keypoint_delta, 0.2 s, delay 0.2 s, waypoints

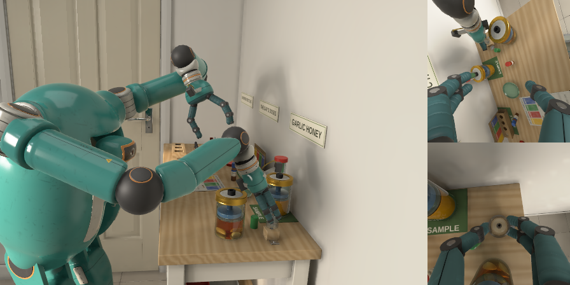R 176 394 837, 48 87 5, 10 0 -100, 26, tips 0 -22 145, 12 21 146, -12 20 146. L 8 188 999, 44 87 -21, -84 49 25, 93, tips 0 56 146, 12 -55 147, -12 -55 147. Base. Camera 466, 1 23 97, 100 -4 0

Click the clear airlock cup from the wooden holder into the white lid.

R497451500502500486500500515t500525489i500480493m500481493 L501500500494502501502498499t500500500i500500500m500500500 B500500500
